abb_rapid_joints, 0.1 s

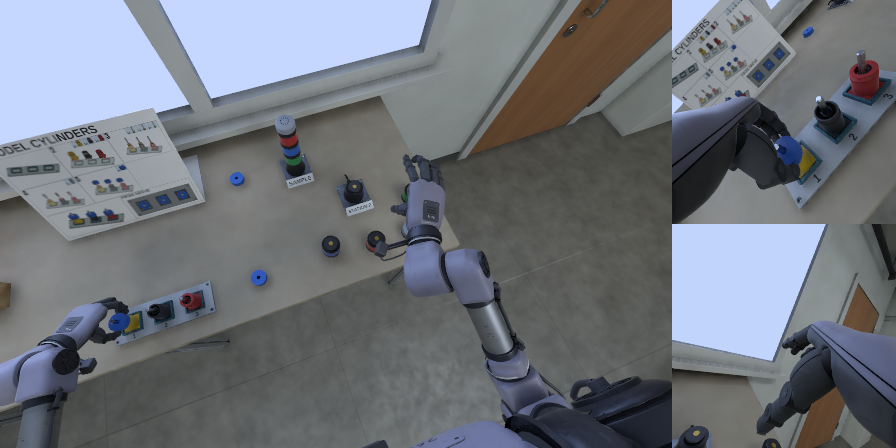R joints -19 14 140 148 50 -125, 457 -265 1124, 72 -12 -68, 57 -46 68, 96, tips 15 -12 123, 26 105 124, 5 106 125, -16 106 122, -40 102 103. L joints -10 46 94 56 -48 -18, 430 497 916, -1 1 -100, -96 29 1, 37, tips 16 -20 124, 23 -72 125, 5 -72 125, -12 -41 57, -27 -39 53. Torso joints 598. Base. Camera 213 -19 1685, 34 -12 -93, -34 -94 0
T_ROB_R: MoveAbsJ [-18.9,13.9,140.1,148.2,50.0,-125.1], vmax, fine, tool0;
T_ROB_R: g_MoveTo 96.0;
T_ROB_R: Set_thumb [15.0,-12.0,123.1];
T_ROB_R: Set_index [25.9,105.4,124.4];
T_ROB_R: Set_middle [5.0,106.3,125.3];
T_ROB_R: Set_ring [-16.1,106.2,121.7];
T_ROB_R: Set_little [-39.7,102.0,103.2];
T_ROB_L: MoveAbsJ [-9.9,46.4,94.2,56.3,-47.8,-18.1], vmax, fine, tool0;
T_ROB_L: g_MoveTo 36.8;
T_ROB_L: Set_thumb [15.6,-20.4,124.1];
T_ROB_L: Set_index [22.7,-72.0,124.8];
T_ROB_L: Set_middle [5.0,-72.4,124.6];
T_ROB_L: Set_ring [-11.6,-41.0,57.1];
T_ROB_L: Set_little [-27.4,-38.7,52.9];
Set_torso [597.9];
Set_base [0.0,0.0,0.0];

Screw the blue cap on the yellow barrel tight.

T_ROB_R: MoveAbsJ [-18.9,14.1,140.1,148.2,50.1,-125.0], vmax, fine, tool0;
T_ROB_L: MoveAbsJ [-1.0,47.5,84.2,76.9,-61.4,-54.5], vmax, fine, tool0;
T_ROB_L: g_MoveTo 22.0;
T_ROB_L: Set_thumb [17.1,-41.6,119.1];
T_ROB_L: Set_index [21.8,-62.2,123.0];
T_ROB_L: Set_middle [5.0,-62.5,121.8];
T_ROB_L: Set_ring [-11.4,-41.1,56.9];
T_ROB_L: Set_little [-27.3,-39.5,51.1];
Set_base [0.0,0.1,0.0];
